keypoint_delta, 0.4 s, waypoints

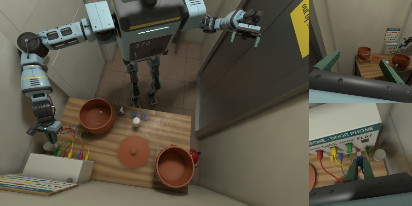R -487 895 124, -7 82 -57, -99 1 13, 15. L 525 619 601, -40 7 -91, -89 19 41, 110. Base. Camera 1103, 7 93 37, 100 -7 0

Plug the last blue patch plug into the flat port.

R472535471492501501508500499 L500500499
